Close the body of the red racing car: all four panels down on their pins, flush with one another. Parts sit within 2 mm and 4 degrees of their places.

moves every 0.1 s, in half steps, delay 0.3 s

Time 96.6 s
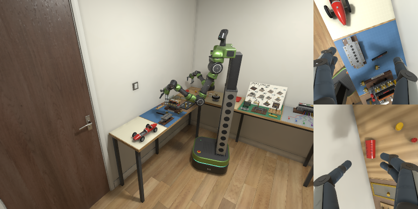C525 R627696885483589542562543435066t500458645i512541647m488541647e674681772 L513680669468595497457489590126t500575645i512426647m488426647e611676655

R478582535490500496500
R481580532492500497500
R484572527492500497500
R488558520
R493544513496500499500
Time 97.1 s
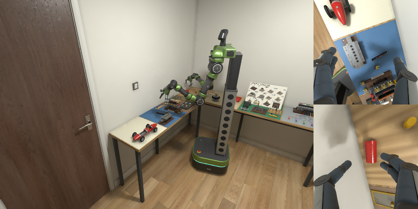C525 R623710891485592537563537432066t500458645i512541647m488541647e672680778 L513680669468595497457489590126t500575645i512426647m488426647e611676655

R497526506499500499500
hold
hold
hold
R499508501492500497500
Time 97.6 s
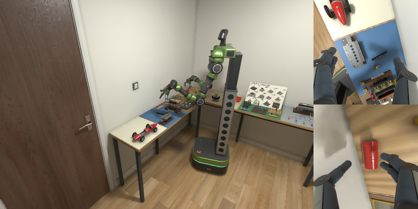C525 R621721895487593533564534431066t500458645i512541647m488541647e670679783 L513680669468595497457489590126t500575645i512426647m488426647e611676655

R497518506483500494500
R496528510473500490500
R497532511468500487500
R496534513462500484500
R497536511461500483500
R497540508466500485500
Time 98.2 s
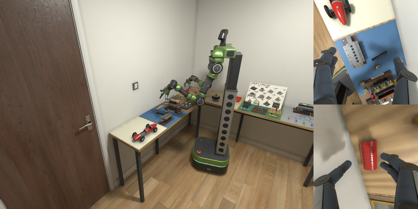C525 R620724896490597524565524428066t500458645i512541647m488541647e667676790 L513680669468595497457489590126t500575645i512426647m488426647e611676655

R500546506476500490500
R500548503
R500546500
R501536499
R503528497500500500500
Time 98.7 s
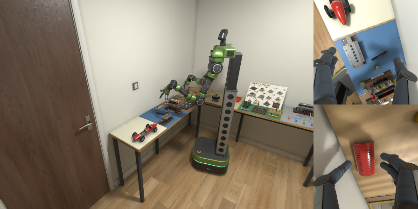C525 R619734898500600500566500425066t500458645i512541647m488541647e662669804 L513680669468595497457489590126t500575645i512426647m488426647e611676655

hold
R501506499i500499500
Rt500500501
hold
Rm500499500
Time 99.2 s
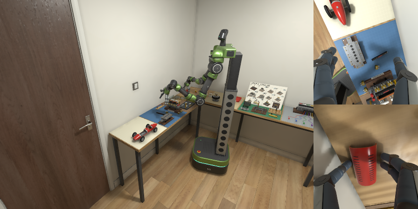C525 R619740898501600499566499425067t500458645i512542647m488541647e661668806 L513680669468595497457488590126t500575645i512426647m488426647e611676655

hold
Rt500508500i500491500m500491500
Rt500512500i500488500m500488500
Ri500488500m500488500
Rt500512500i500488500m500488500
Rt500504499i500498499m500498499
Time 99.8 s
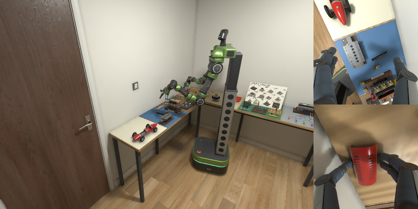C525 R619739898500600500566500425057t500462646i512537647m488537647e661668806 L513680669468595497457489590126t500575645i512426647m488426647e611676655

Rt500511497i500492498m500493498
Rt500519495i500487497m500488497
Rt500522494i500485497m500485497
R503500494i500484497
R503490494m500484497
R503472494
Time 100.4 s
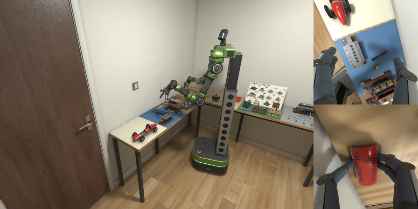C525 R619740898500600500566499425050t500466645i512533646m488533646e661668806 L513680669468595497457489590126t500575645i512426647m488426647e611676655

R503448497
R501424499506500503500
R503406494515498507500
R503394480525494514500
R503388458534492517500
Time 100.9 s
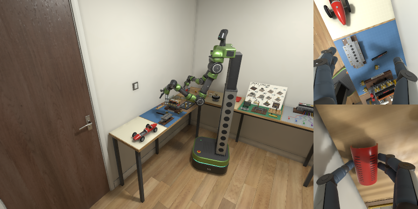C525 R619733898500600500566499425050t500466645i512533646m488533647e662669804 L513680669468595497457489590126t500575645i512426647m488426647e611677655

R505396431535490519500
R505410405532490516500
R505424388528490514500
R506432380524490513500
R507438381520490512500
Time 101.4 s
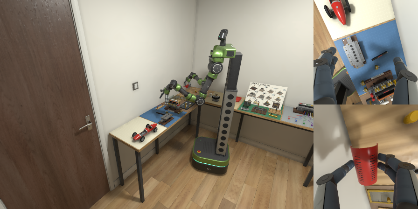C525 R620714891490598519569520430050t500466645i512533646m488533647e667676791 L513680669468595497457489590126t500575645i512426647m488426647e611677655

R505442386515490510500
R505446394514490509500
R505452405511492509500
R505460422508494506500
R503470441507496504500
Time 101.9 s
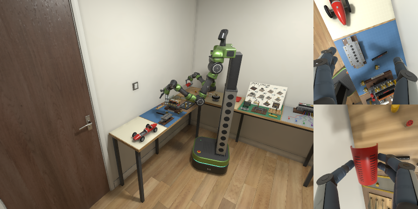C525 R620700867480592533571537440050t500467645i512533646m488533647e676682765 L513680669468595497457489590126t500575645i512426647m488426647e611676655

R502480459
hold
R503494492
hold
hold
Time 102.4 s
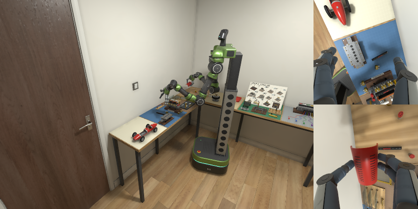C525 R620693853476589538572543445050t500467645i512533646m488533647e683681750 L513680669468595497457489590126t500575645i512426647m488426647e611676655

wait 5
R503498500
B501503500
B502508500
B503512500
B503516500
B504520500
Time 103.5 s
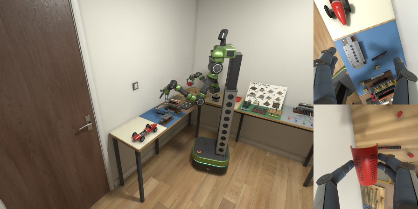C525 R620693852476589538572543445050t500467645i512533646m488533647e683681750 L513680669468595497457489590126t500575645i512426647m488426647e611676655

B505525500
B507528500
Rt500519496i500483496 B508532500
B508535500
B508539500
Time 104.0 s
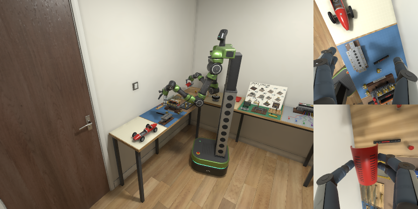C525 R616693845476589538572543445050t500467645i512533646m488533647e679681742 L508680661468595497457489590126t500575645i512426647m488426647e606676647

B509543500
B511547500
B511550500
B512552500
B512555500
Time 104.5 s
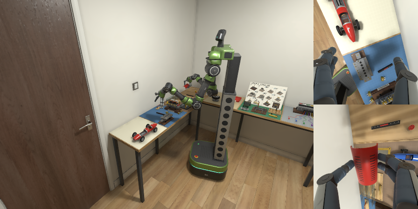C525 R605693828476589538572543445050t500467645i512533646m488533647e668681725 L498680644468595497457489590126t500575645i512426647m488426647e596676630

B513558500
B514561500
B515564500
B515566500
B515568500
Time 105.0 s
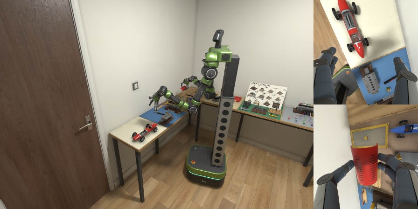C525 R590693803476589538572543445050t500467645i512533646m488533647e653681700 L483680620468595497457489590126t500575645i512426647m488426647e581676606

B515569500
B516571500
B517573500
B517574500
B517575500
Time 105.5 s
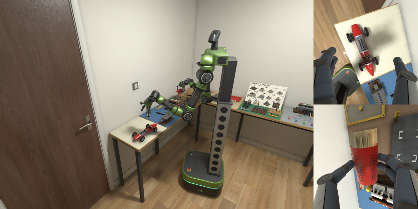C525 R571693773476589538572543445050t500467645i512533646m488533647e635681670 L464680589468595497457489590126t500575645i512426647m488426647e562676575

B517576500
B517577500
B517577500
B517577500
B517577500
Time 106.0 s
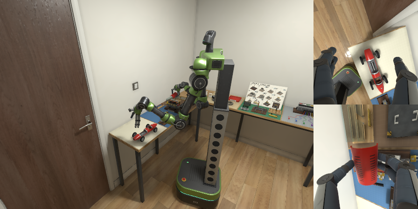C525 R548693735476589538572543445050t500467645i512533646m488533647e609681629 L441680552468595497457489590126t500575645i512426647m488426647e537676534

B517576500
B517576500
B517575500
B517574500
B517573500
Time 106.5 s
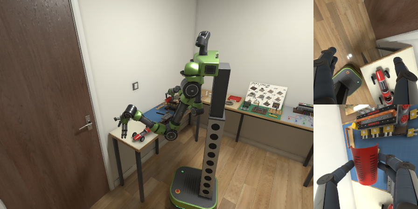C525 R529693703476589538572543445050t500467645i512533646m488533647e592681601 L422680520468595497457489590126t500575645i512426647m488426647e520676506

B516572500
B515570500
B515568500
B515566500
B515564500
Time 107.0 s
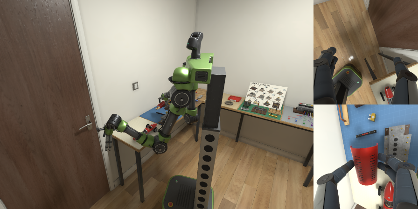C525 R508693669476589538572543445050t500467645i512533646m488533647e571681567 L401680486468595497457489590126t500575645i512426647m488426647e499676472

B514561500
B513559500
B512556500
B512553500
B511550500
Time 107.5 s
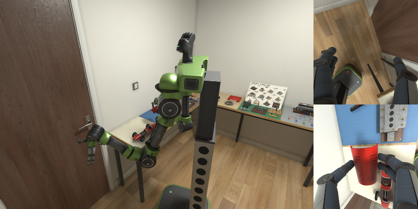C525 R488693637476589538572543445050t500467645i512533646m488533647e550681531 L381681453468595497457488590126t500575645i512426647m488426647e477676437

B510547500
B510543500
B509540500
B508536500
B507533500
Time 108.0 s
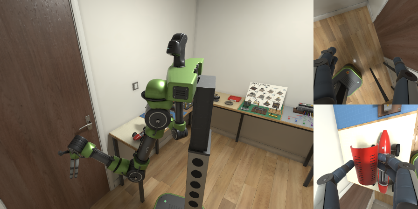C525 R475693615476589538572543445050t500467645i512533646m488533647e538681513 L368681432468595497457488590126t500575645i512426647m488426647e466676418

B507529500
B506525500
B505520500
B504516500
B503513500
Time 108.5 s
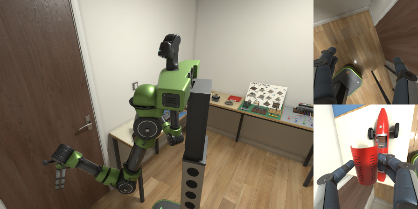C525 R465693599476589538572543445050t500467645i512533646m488533647e528681496 L358680415468595497457488590126t500575645i512426647m488426647e456676402

B502509500
hold
hold
R503500503t500518496m500483496
hold
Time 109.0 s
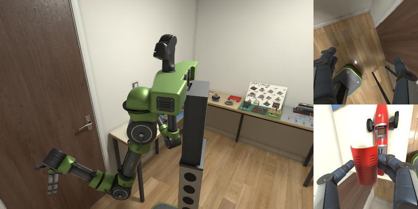C525 R461693592476589538572543445050t500467645i512533646m488533647e524681489 L353680408468595497457488590126t500575645i512426647m488426647e451676395

hold
hold
R500500497499500499500
R500518497493500496500
R500540497483500489500
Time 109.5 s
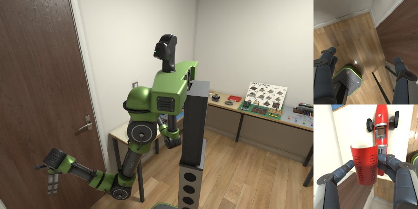C525 R461693592476589538572543445050t500466645i512533646m488533647e524681489 L353680409468595497457489590126t500575645i512426647m488426647e451676395

R497570497470500481500
R493588496458500474500
R492596494454500470500
R493590496455500471500
R496576496463500477500
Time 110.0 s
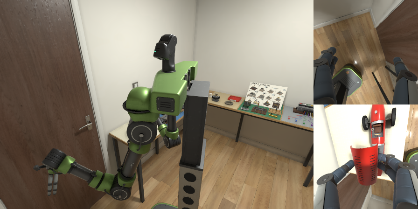C525 R460701592483594528574531441050t500466645i512533646m488533647e521682495 L353680409468595497457488590126t500575645i512426647m488426647e451676395

R497558494475500483500
R499534496485500490500
hold
R501502499
hold
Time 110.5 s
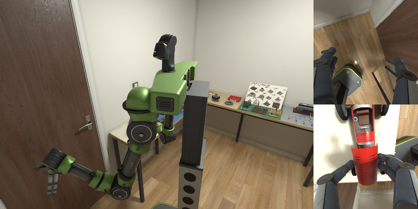C525 R459718590499600502577502437050t500466645i512533646m488533647e515682505 L353680409468595497457489590126t500575645i512426647m488426647e451676395

hold
R503508500500500503500
R504518501
R504526501503500500500
R503526500507500496500
R500522497511500492500
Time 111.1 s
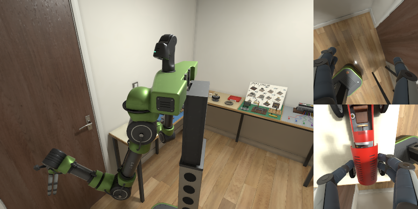C525 R459720590501600499577499436050t500466645i512533646m488533647e515682506 L353680409468595497457489590126t500575645i512426647m488426647e451676395

R500520497513500490500
R500518497
R500516497
R500510497
R499506496499500501500
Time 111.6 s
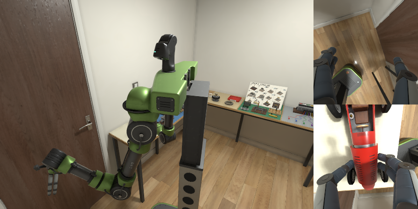C525 R459725590504600504577499436050t500466645i512533646m488533646e516682504 L353680409468595497457489590126t500575645i512426647m488426647e451676395

R499506496496500504500
R501510499491500508500
R503512500490500510500
R504514501490500510500
R503510500491500508500
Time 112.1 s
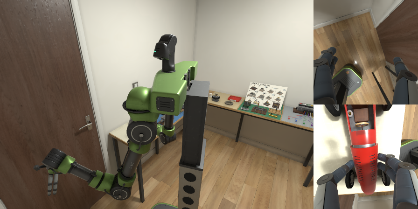C525 R459728590505600505577499436050t500466645i512533646m488533646e516682503 L353680409468595497457489590126t500575645i512426647m488426647e451676395

R503508500
hold
R501500499
hold
R501500499
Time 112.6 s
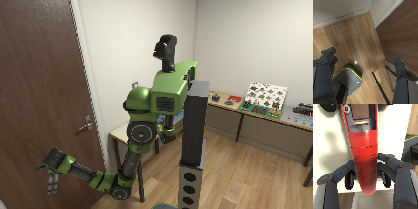C525 R459731590499600498577500436050t500466645i512533646m488533646e516682505 L353680409468595497457489590126t500575645i512426647m488426647e451676395

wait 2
R501502499t500510498i500492498m500491498
Rt500499500i500499500m500499500
Rt500498500i500501500m500501500
Rt500497500i500503500m500503500
Rt500497500i500504500m500504500
Rt500494500i500506500m500507500
hold
Rm500504500
hold
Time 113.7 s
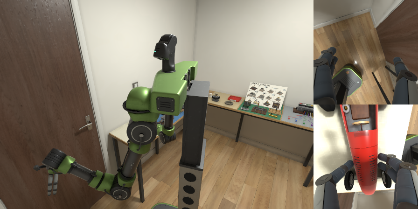C525 R459731590499600498577500436056t500463645i512536646m488536646e516682505 L353680409468595497457489590126t500575645i512426647m488426647e451676395

hold
R501492499
R501480499
R501462499
R501444499
R503432497506500503500
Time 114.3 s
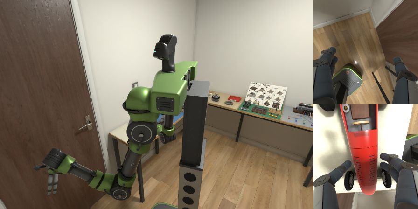C525 R459731590498600498577500436066t500458645i512540646m488541646e516682505 L353680409468595497457489590126t500575645i512426647m488426647e451676395

R506426494515500510500
R507428490525500517500
R510432487532500522500
R511438483534500523500
R513442482535500524500
